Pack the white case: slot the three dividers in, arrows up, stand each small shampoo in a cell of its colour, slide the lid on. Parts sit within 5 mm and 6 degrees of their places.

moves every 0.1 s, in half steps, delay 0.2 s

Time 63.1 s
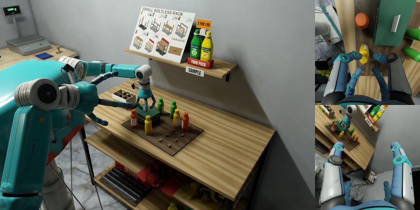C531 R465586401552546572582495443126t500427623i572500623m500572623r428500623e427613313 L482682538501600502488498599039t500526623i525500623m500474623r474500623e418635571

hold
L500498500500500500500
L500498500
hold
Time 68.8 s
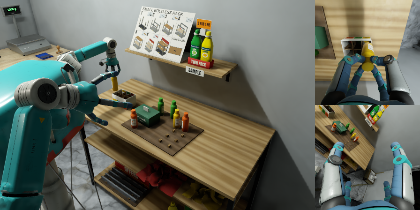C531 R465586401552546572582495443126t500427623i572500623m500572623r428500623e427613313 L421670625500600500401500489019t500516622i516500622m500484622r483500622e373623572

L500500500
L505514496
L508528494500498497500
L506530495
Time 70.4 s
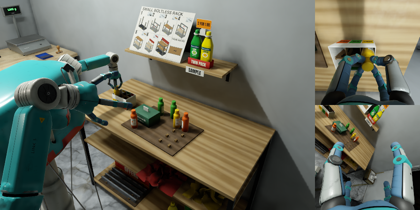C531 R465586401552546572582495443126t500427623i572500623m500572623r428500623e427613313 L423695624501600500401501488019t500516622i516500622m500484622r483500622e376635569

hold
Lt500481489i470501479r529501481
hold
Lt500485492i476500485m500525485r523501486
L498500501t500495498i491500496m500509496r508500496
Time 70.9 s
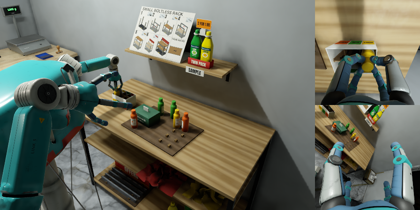C531 R465586401552546572582495443126t500427623i572500623m500572623r428500623e427613313 L423696624501600500401501488020t500517622i516500622m500483623r483500622e376636569

Lt500501500i501500500m500499500r499500500
L498498501t500502500i502500500m500498500r498500500
L498494501t500503500i503500500m500497500r497500500
L498476501t500504500i504500500m500497500r496500500
L502458499t500507500i507500500m500493500r494500500
L511450488t500505500
L528452477t500504501i505500501
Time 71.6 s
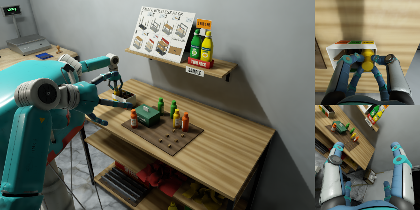C531 R465586401552546572582495443126t500427623i572500623m500572623r428500623e427613313 L423693624501600500401501488027t500521622i520500622m500480623r479500622e375634569

L554466462r498500501
L574480448502500499500
L579486441508500494500
L574490442516500487500r499500500
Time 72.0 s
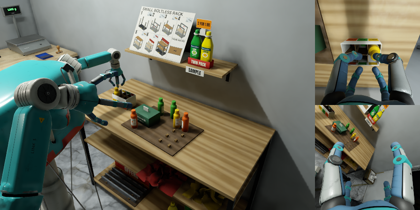C531 R465586401552546572582495443126t500427623i572500623m500572623r428500623e427613313 L430685619501600500401501488038t500526623i525500623m500475623r475500623e376632570

L562492450523500481500
L553494457528500477500
L550494460527498476500
L552494460527500476500
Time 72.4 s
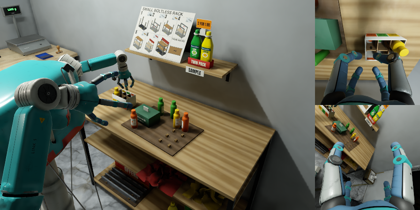C531 R465586401552546572582495443126t500427623i572500623m500572623r428500623e427613313 L447683606512598515402513489038t500526623i526500623m500474623r474500623e376638567

L557494456528500477500
L562496452528500477500
L571494445522500480500
L580492440516500485500
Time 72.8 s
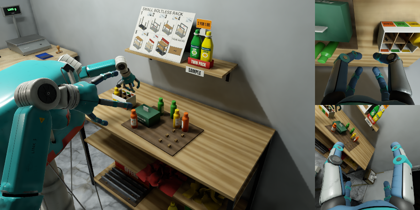C531 R465586401552546572582495443126t500427623i572500623m500572623r428500623e427613313 L458682599526591533405530493038t500526623i526500623m500474623r474500623e375643564

L585492439
L587494439497500503500
L586494441486500511500
L583492443478500518500
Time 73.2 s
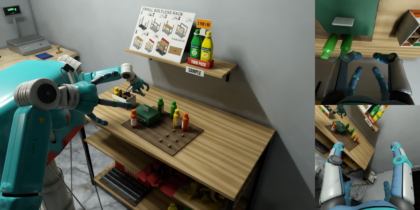C531 R465586401552546572582495443126t500427623i572500623m500572623r428500623e427613313 L478681585536583543409541497038t500526623i526500623m500474623r474500623e392651563

L578492450474500521500
L569494455472500523500
L564494458472502523500
L560496459471502524500
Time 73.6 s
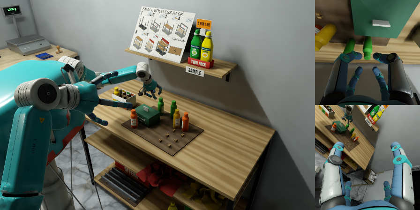C531 R465586401552546572582495443126t500427623i572500623m500572623r428500623e427613313 L494681574526591531405529492038t500526623i526500623m500474623r474500623e411651563

L558496461471502524500e592462487
L560498459474500521500e588452488
L569500455481500515500e588464472
L575506449486500509500
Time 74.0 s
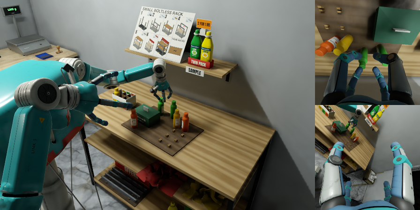C531 R465586401552546572582495443126t500427623i572500623m500572623r428500623e427613313 L509681563506599508401507488038t500526623i526500623m500474623r474500623e438643559

L563510457
L542514469
L517510486
L503502497
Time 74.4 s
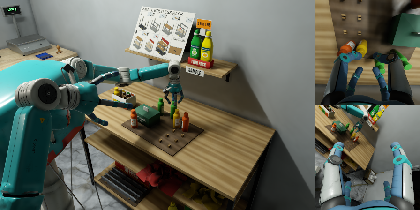C531 R465586401552546572582495443126t500427623i572500623m500572623r428500623e427613313 L522683554500600500401500488038t500526623i526500623m500474623r474500623e451640552

L498498501500500500500
hold
hold
hold
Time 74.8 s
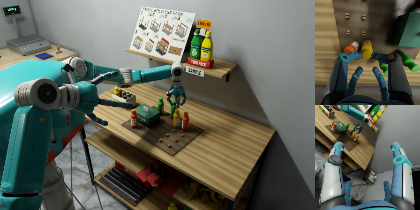C531 R465586401552546572582495443126t500427623i572500623m500572623r428500623e427613313 L524684552500600500401500488038t500526623i526500623m500474623r474500623e453640550

hold
hold
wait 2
L497512500
L499528498
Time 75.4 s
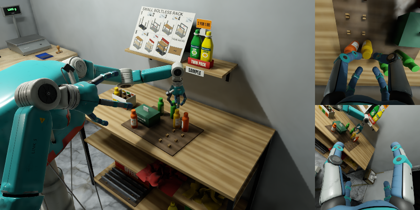C531 R465586401552546572582495443126t500427623i572500623m500572623r428500623e427613313 L524684552500600500401500488038t500526623i526500623m500474623r474500623e453640550

L500540497
L502542499
L500536500
L498524501
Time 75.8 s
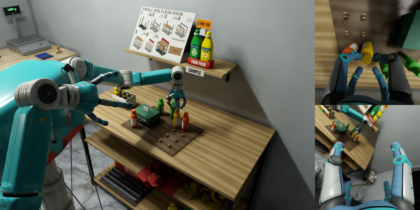C531 R465586401552546572582495443126t500427623i572500623m500572623r428500623e427613313 L525691552500600500401500488038t500526623i526500623m500474623r474500623e453642549

L497510500
hold
hold
L500498500
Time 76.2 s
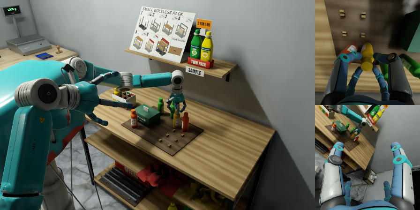C531 R465586401552546572582495443126t500427623i572500623m500572623r428500623e427613313 L524696552500600500401500488038t500526623i526500623m500474623r474500623e452644547

hold
Lt500495500i495500500m500508500r508500500
Lm500509500r510500500
Lt500495500i495500500m500504500r505500500
Lt500495500i495500500m500505500r506500500
Lt500495500i495500500
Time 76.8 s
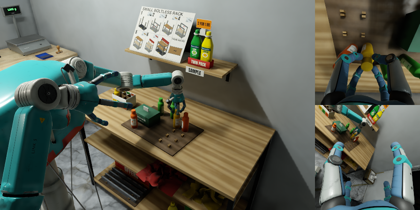C531 R465586401552546572582495443126t500427623i572500623m500572623r428500623e427613313 L525696552500600500401500488028t500522623i522500623m500480623r480500623e453644547

Lt500496499i494500498m500506498r506500498
Lt500489494i482500491m500518491r518500490
Lt500482489i473500483m500527482r527500482
L498484501t500484491i476500485m500525485r525500485
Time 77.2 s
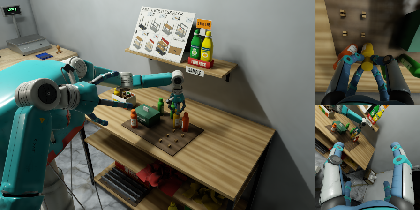C531 R465586401552546572582495443126t500427623i572500623m500572623r428500623e427613313 L525696552500600500401500488021t500518623i518500623m500483623r483500623e453644547

L496460501t500484491i475500485m500525485r524500485
L489432506t500483490i473500483m500527483r526500483
L480410516t500482489i473500482m500527482r527500482
L463404530e475462546
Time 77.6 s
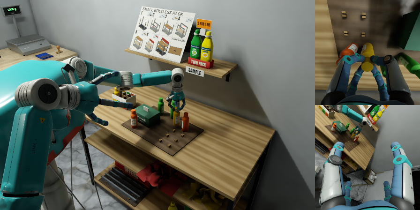C531 R465586401552546572582495443126t500427623i572500623m500572623r428500623e427613313 L524689552500600500401500488019t500517622i517500622m500484622r484500622e452642549

L447414543e455448565
L435430553t500481489i472500482m500528481r528500481e440434575
L425444561t500481488i472500481m500529480e424424575
L422454563e420430563
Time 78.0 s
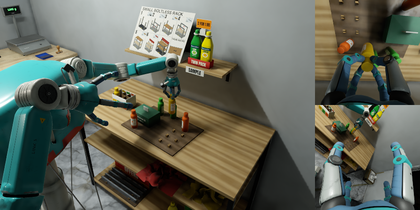C531 R465586401552546572582495443126t500427623i572500623m500572623r428500623e427613313 L516672559500600500401500488019t500516622i517500622m500484622r485500622e447635558

L419464566e420452547
L419474568e422472535
L419480571i471500480r529500480
L417486572
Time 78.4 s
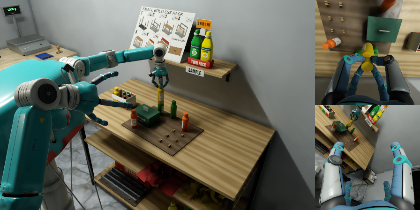C531 R465586401552546572582495443126t500427623i572500623m500572623r428500623e427613313 L497663575501600500401501488019t500516622i517500622m500484622r485500622e425620574

L414492572
L414494572e425490512
L416496571e428484510
L417498572e434492505
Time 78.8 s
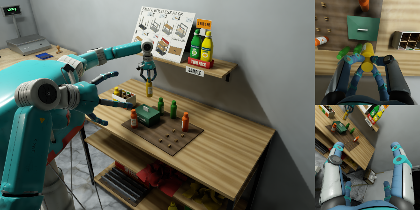C531 R465586401552546572582495443126t500427623i572500623m500572623r428500623e427613313 L479661591501600499401500487019t500516622i517500622m500484622r485500622e408619577

L417502572e442500501
L417502572e445498499
L417502572
L416502571
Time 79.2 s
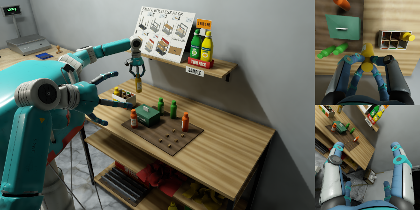C531 R465586401552546572582495443126t500427623i572500623m500572623r428500623e427613313 L460661607500600499401500487019t500516622i517500622m500484622r485500622e395618578

L416502571
L419502571
L420502570e482502497
L428502561e487500497
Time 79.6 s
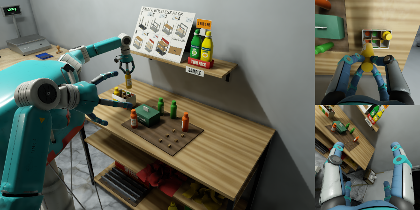C531 R465586401552546572582495443126t500427623i572500623m500572623r428500623e427613313 L444662620500600499401500487019t500516622i517500622m500484622r485500622e388617577

L447500546
L467498529
L486498511503500500500
hold
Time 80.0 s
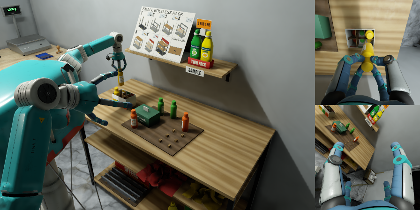C531 R465586401552546572582495443126t500427623i572500623m500572623r428500623e427613313 L430663633500600499401500487019t500516622i517500622m500484622r485500622e385616577

hold
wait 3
L502498499
Lm500530479
hold
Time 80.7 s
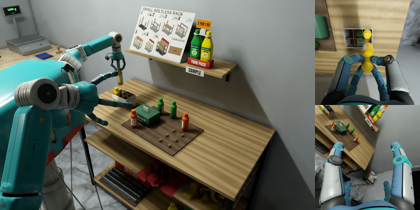C531 R465586401552546572582495443126t500427623i572500623m500572623r428500623e427613313 L430663633500600500401500487019t500516622i517500622m500484622r485500622e385616577

hold
L498516501499502498500
L498538501
L498552501497500500500
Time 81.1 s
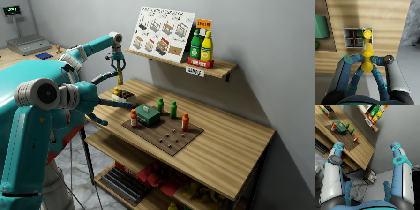C531 R465586401552546572582495443126t500427623i572500623m500572623r428500623e427613313 L430664633500600500401500488019t500516622i517500622m500484622r485500622e385617577

L501552502
L500540500
L499528498
L499520498
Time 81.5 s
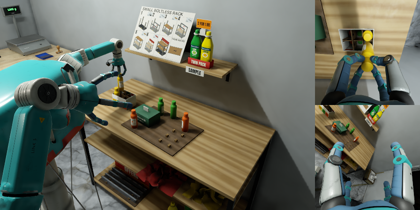C531 R465586401552546572582495443126t500427623i572500623m500572623r428500623e427613313 L430675633500600499401500488019t500516622i517500622m500484622r485500622e386621576

L498518501
L500518503
L500522500
L500534500
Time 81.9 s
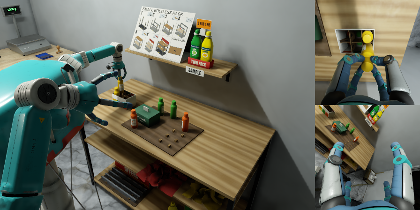C531 R465586401552546572582495443126t500427623i572500623m500572623r428500623e427613313 L430681633500600499401500488019t500516622i517500622m500484622r485500622e387625575

L500550500
L500556500
L500552500
L500538500
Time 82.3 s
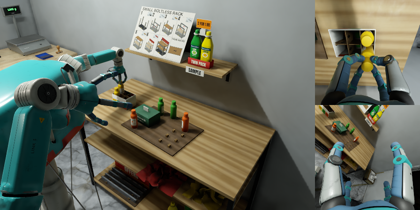C531 R465586401552546572582495443126t500427623i572500623m500572623r428500623e427613313 L430691633500600499401500488019t500516622i517500622m500484622r485500622e390630574

L500524500
L500510500
hold
Lt500480487i470500479m500531477r530500479
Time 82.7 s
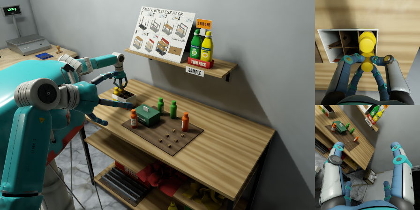C531 R465586401552546572582495443126t500427623i572500623m500572623r428500623e427613313 L430697633500600499401500488019t500516622i517500622m500484622r485500622e392632573

hold
Lt500484491i476500485m500525484r524500485
Lt500494498i491500496m500509496r509500496
L497502500t500501500i501500500m500499500r499500500
L497500500t500502500i502500500m500498500r498500500
L497496500t500503500i503500500m500497500r497500500
L497478500t500504500i503500500m500496500r496500500
L499456498t500507500i506500500m500493500r492500500
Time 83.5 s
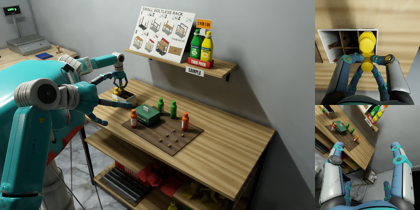C531 R465586401552546572582495443126t500427623i572500623m500572623r428500623e427613313 L430697633500600499401500488024t500519622i520500622m500481622r482500622e391632573

L501436494502500499500t500505501m500494501r493500501
L503430485503500497500t500504501i504500501
L513438459509500495500
L521450434515500493500
